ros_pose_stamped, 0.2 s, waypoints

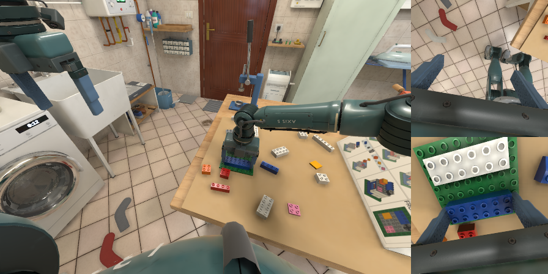R 497 -47 35, 1 0 -100, -12 -99 0, 95. L 331 328 337, 0 0 -100, 0 -100 0, 110. Base. Camera 109 14 489, 74 12 -66, 16 -99 0
right_pose: {position: {x: 0.4968, y: -0.0468, z: 0.0346}, orientation: {x: 0.998, y: -0.062, z: 0.006, w: 0.001}}
right_gripper: {position: 0.0954}
left_pose: {position: {x: 0.3308, y: 0.3282, z: 0.3366}, orientation: {x: -1.000, y: -0.001, z: -0.002, w: 0.000}}
left_gripper: {position: 0.1100}
base: {forward: 0.0000, left: 0.0000, turn_left: 0.000}

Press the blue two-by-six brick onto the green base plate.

right_pose: {position: {x: 0.4958, y: -0.0470, z: 0.0186}, orientation: {x: 0.998, y: -0.063, z: 0.004, w: 0.000}}
right_gripper: {position: 0.0845}
left_pose: {position: {x: 0.3333, y: 0.3283, z: 0.3360}, orientation: {x: -1.000, y: -0.001, z: 0.000, w: 0.000}}
base: {forward: 0.0000, left: -0.0001, turn_left: 0.000}
